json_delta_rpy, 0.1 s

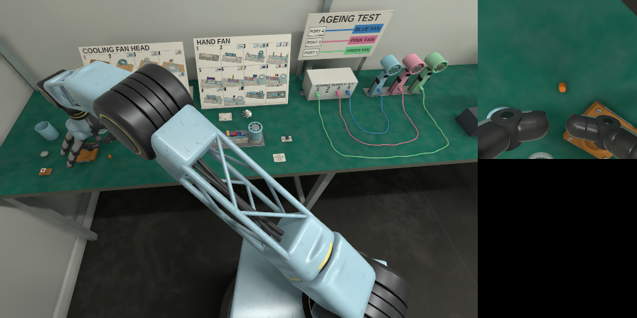R 440 824 92, 4 10 -99, -76 64 3, 15, tips 0 -20 158, 30 124 157, 0 18 160, -30 125 157. Camera 9 217 796, 54 10 -83, 18 -98 0

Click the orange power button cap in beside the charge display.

{"arm": {"position": {"x": -0.5, "y": 2.7, "z": -10.4}, "rotation": {"roll": -1.2, "pitch": 0.5, "yaw": 2.5}}}
